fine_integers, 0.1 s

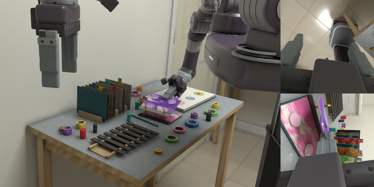R 247 -394 73, 45 82 -36, 18 31 93, 1. L 466 338 361, 0 0 -100, 0 -100 0, 94. Base. Camera 284 873 515, 6 -95 -32, -99 -8 6
24699,-39421,7322,6046,23080,15834,56,46578,33770,36121,31415,-2,-34,9400,0,0,0

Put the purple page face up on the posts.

24723,-39420,6847,6054,23085,15818,0,46575,33776,36119,31407,-1,-16,9400,-2,0,1
